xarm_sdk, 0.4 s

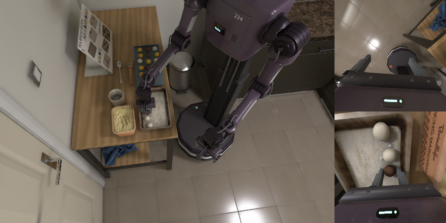R 455 -200 819, 0 0 -100, 81 -59 0, 36. L 423 240 925, 0 0 -100, 0 -100 0, 110. Base. Camera 824 370 2014, -34 -35 -87, -73 68 1
right.set_servo_cartesian([455.3, -200.2, 819.1, -180.0, 0.3, 54.1])
right.set_gripper_position(279)
left.set_servo_cartesian([423.1, 240.4, 925.5, -179.8, 0.2, 0.2])
left.set_gripper_position(850)
base.move(0.0, 0.0, 0.0)

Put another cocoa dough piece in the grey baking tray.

right.set_servo_cartesian([455.3, -200.3, 828.2, -180.0, 0.3, 54.0])
left.set_servo_cartesian([423.0, 240.2, 925.5, -179.8, 0.2, 0.2])
